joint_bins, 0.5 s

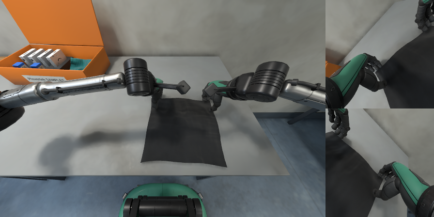R joints 81 72 -70 136 51 -73 60, 475 -185 27, 1 -1 -100, 99 13 0, 44, tips 15 18 124, 21 76 125, 4 76 125, -13 76 121, -28 78 109. L joints 92 38 -82 124 44 -86 74, 491 23 27, 2 1 -100, -98 18 -1, 44, tips 15 -18 124, 21 -77 125, 4 -76 126, -13 -76 121, -28 -79 110. Torso joints 142. Base. Head 0 38. Camera 198 0 368, 60 0 -80, 0 -100 0

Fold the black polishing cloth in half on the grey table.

126 128 127 127 125 130 129 116 128 128 128 128 128 128 128 128 128 128 128 128 128 128 128 126 129 127 128 125 130 128 116 128 128 128 128 128 128 128 128 128 128 128 128 128 128 128 128 128 128 128 128 128
